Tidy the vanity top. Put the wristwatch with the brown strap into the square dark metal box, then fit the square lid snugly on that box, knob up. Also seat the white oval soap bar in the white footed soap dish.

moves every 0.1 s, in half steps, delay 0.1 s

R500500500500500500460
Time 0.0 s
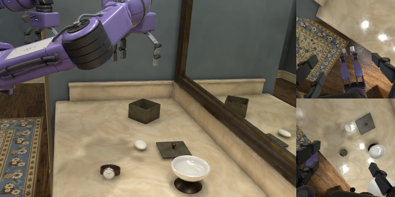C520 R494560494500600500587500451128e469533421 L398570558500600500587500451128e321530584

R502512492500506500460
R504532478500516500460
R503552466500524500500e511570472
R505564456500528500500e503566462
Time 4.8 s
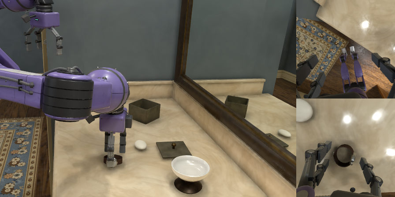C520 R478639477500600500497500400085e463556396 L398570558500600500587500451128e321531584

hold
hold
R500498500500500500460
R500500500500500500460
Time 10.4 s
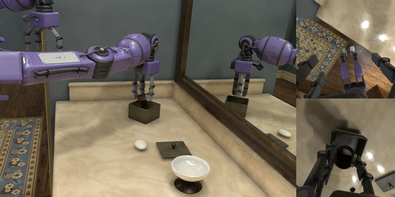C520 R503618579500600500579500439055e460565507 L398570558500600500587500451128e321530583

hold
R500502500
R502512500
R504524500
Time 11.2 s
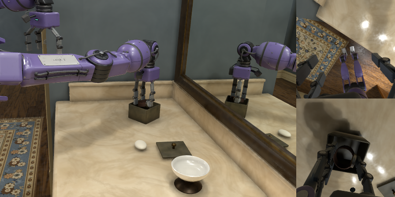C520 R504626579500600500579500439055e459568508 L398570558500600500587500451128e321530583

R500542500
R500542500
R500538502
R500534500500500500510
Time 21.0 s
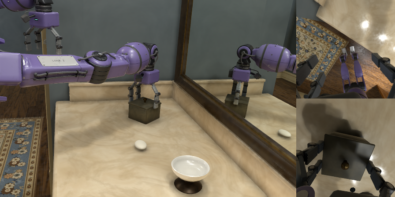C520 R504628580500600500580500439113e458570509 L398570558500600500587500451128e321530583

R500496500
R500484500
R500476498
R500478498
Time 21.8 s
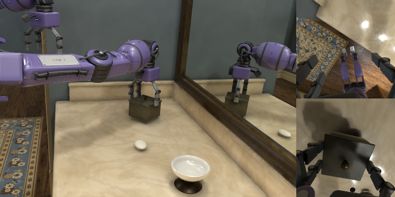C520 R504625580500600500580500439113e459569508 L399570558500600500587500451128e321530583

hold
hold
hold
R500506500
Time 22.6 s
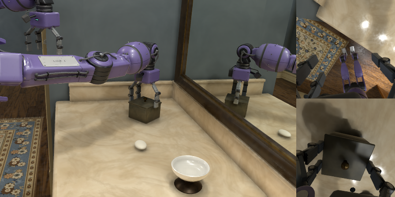C520 R504628579500600500580500439113e459570508 L399570558500600500587500451128e321530583

R498504500
hold
hold
hold
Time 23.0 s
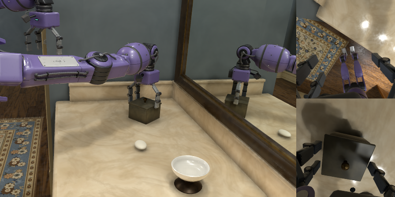C520 R504629580500600500580500439128e458570508 L398570558500600500587500451128e321530583

hold
hold
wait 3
R500478500
R500452498500498500460
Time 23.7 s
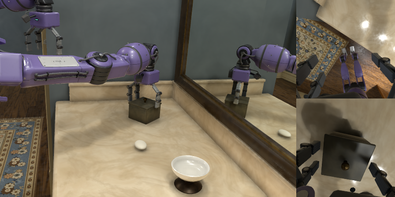C520 R504629579500600500580500439128e459570508 L398570558500600500587500451128e321530583

R500426494500488500460e512462488
R500414484500480500460e518458480
R499412466500476500500e531468457
R499420448500474502500
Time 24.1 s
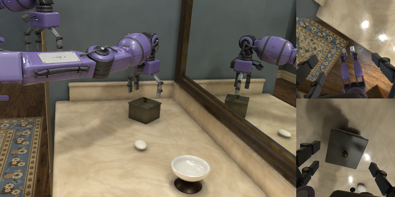C520 R504614578501600500584499446128e461564506 L398570558500600500587500451128e321530583

R500444424500474502460
R500462410500476502461
R498484402498476502500e544496393
R496498400498474502500e536488383
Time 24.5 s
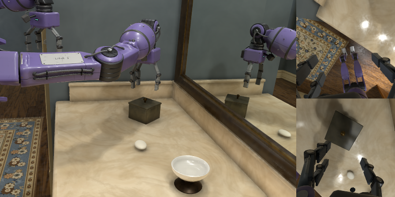C520 R504600563501600501593499464087e472562487 L398570558500600500587500451128e321530583

R496512398498474502500e528494383
R498518400500476504500e520494390
R498524404500476504500e512490396
R498528406498476502500e504482400
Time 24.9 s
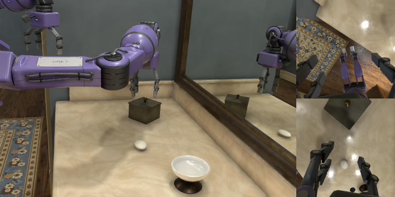C520 R503602541501600500598499483073e478560462 L398570558500600500587500451128e321530584

R498534410498476502500
R498540414500476502500
R498550424500478502500
R499558432498478502500
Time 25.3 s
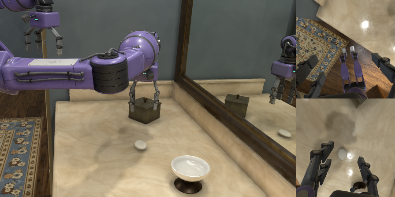C520 R503609521501600500600499501073e478555440 L398570558500600500587500451128e321530584

R499566448498478502500
R499570464500480502500
R500560480500484500500
R500542492500490500500
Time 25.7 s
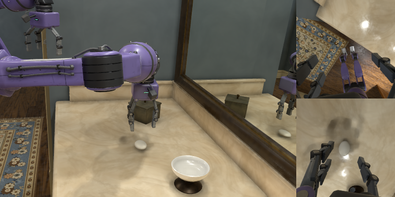C520 R502623509500600500598500518073e476551430 L398570558500600500587500451128e321530584

R500522498500494500500
hold
hold
R500514500
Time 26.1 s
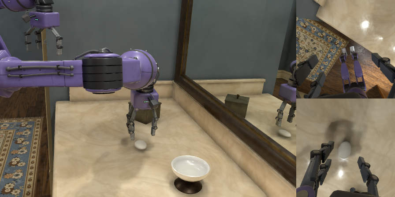C520 R502629508500600500597500523073e476552429 L398570558500600500587500451128e321530583

R500530500
R500540500
R502538500
R500532500
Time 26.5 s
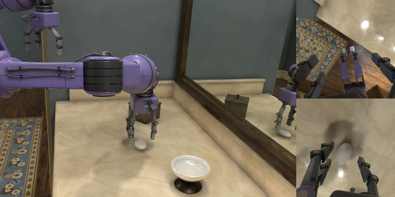C520 R502635508500600500597500523073e476554430 L398570558500600500587500451128e321530583

R498526500
R500514500
hold
R500500500
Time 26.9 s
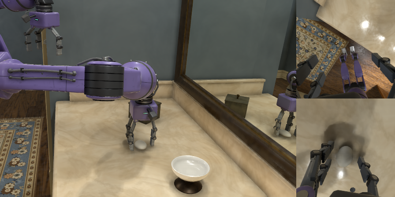C520 R502640508500600500597500523073e477557430 L398570558500600500587500451128e321530584

R500500498500500500460
R500500498500500500460
R500500500500500500460
hold
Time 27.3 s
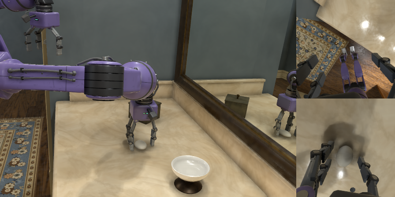C520 R502640507500600500597500523073e477557430 L398570558500600500587500451128e321530584

hold
R500500500500500500461
hold
hold
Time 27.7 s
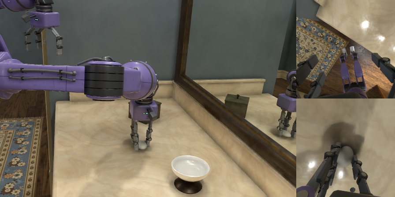C520 R502640508500600500597500523035e477557430 L398570558500600500587500451128e321530584

hold
R500500500500500500494
hold
hold
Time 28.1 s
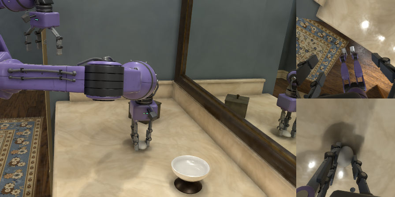C520 R502640508500600500597500523035e477557430 L398570558500600500587500451128e321530584

R500476500
R502450498
R508426490
R514416478
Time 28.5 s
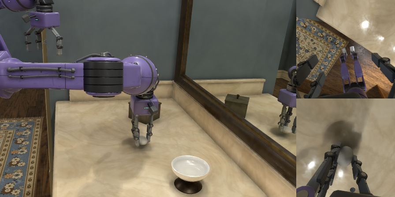C520 R503633507500600500597500523035e476554429 L399570558500600500587500451128e321530583

R531422455
R545440435
R552456423
R556466419
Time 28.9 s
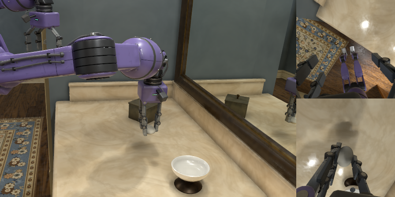C520 R510618496500600500597500523035e472541423 L398570558500600500587500451128e321530584

R558474417
R558478417
R558482417
R556486417
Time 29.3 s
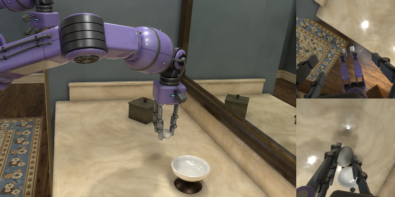C520 R523612478500600501597500523035e467530419 L398570558500600500587500451128e321530584

R556490417
R554498419
R550512425
R545526435
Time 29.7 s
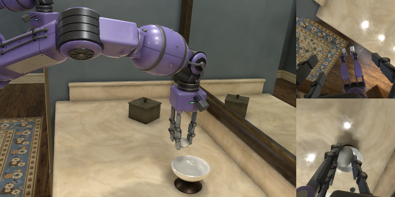C520 R536611460500600501597500523035e465527418 L398570558500600500587500451128e321530584

R531534457
R516534480
R504520494
hold
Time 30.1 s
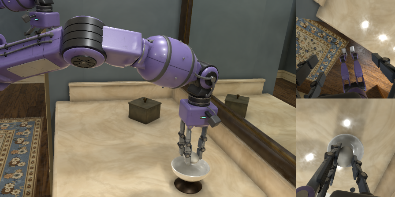C520 R542618451500600500597500523035e467532418 L399570558500600500587500451128e321530584

hold
R500500500
R500502500
R500514500
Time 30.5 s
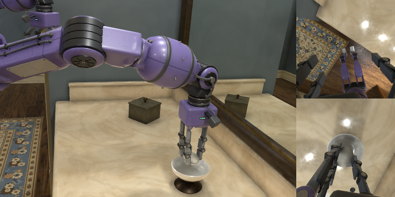C520 R542618451501600500597499523035e467532418 L398570558500600500587500451128e321530583

R500524500
R500530500
R500532500
R500530500
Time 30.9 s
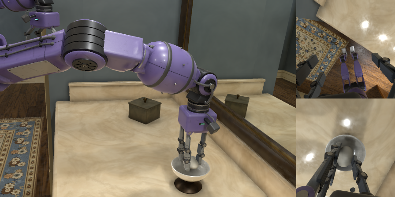C520 R542623451500600500597500523035e468534419 L398570558500600500587500451128e321530584

R498524500500500500514
R498514500
hold
hold
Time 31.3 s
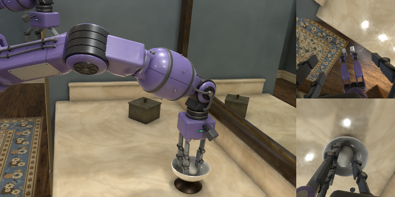C520 R541627451500600500597500523035e469536419 L398570558500600500587500451128e321530584

hold
hold
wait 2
R500482500
R500460500500500500511
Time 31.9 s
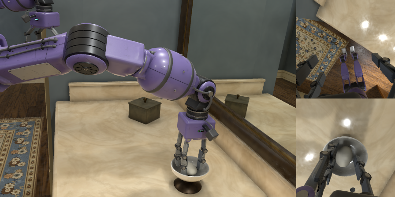C520 R541627451500600500597500523049e469536419 L398570558500600500587500451128e321530584

R500442500
R496432500500500500532
R486422500
R472418501500500502540
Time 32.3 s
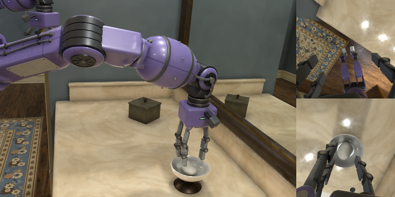C520 R541616451501600500597499523062e467531418 L398570558500600500587500451128e321530583

R452426499
R436438499500500500526
R430450499
R432460499500500502519
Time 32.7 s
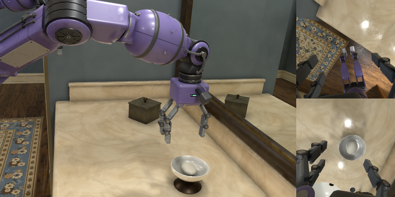C520 R531599451501600500597499523109e458516415 L399570558500600500587500451128e321530583

R448472501500500502500
R466482499
R484494500
R496498500
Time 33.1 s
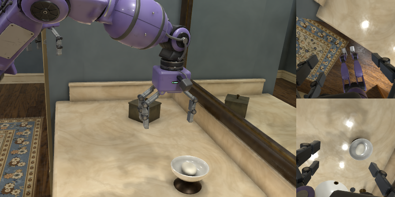C520 R520593451501600500597499523128e448507412 L398570558500600500587500451128e321530583

hold
hold
hold
hold
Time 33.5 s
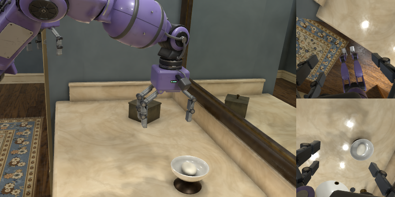C520 R519592451500600500597500523128e448506412 L398570558500600500587500451128e321530584

hold
hold
hold
hold
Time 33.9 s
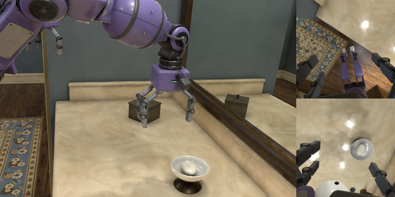C520 R519592451500600500597500523128e448507412 L398570558500600500587500451128e321530584

hold
hold
hold
hold
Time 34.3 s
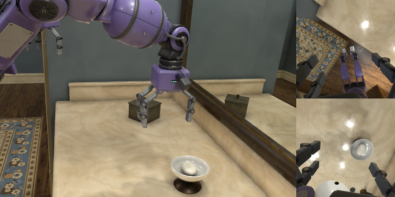C520 R519592451500600500597500523128e448507412 L398570558500600500587500451128e321530584

done
